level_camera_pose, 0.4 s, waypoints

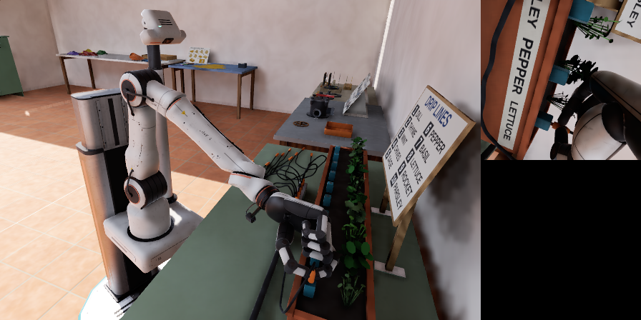R 164 466 424, 1 35 -94, 100 0 1, 0, tips 23 54 154, 26 79 157, 9 64 89, -14 61 79, -31 59 72. Base. Camera 1420, 1 43 90, 100 -3 0
R541616356501535406600500501000t500500500i500500500m500500500r500500500l500500500 B500500500

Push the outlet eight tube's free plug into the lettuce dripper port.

R541619356497535406600501497000t504515492i503486492l501500500
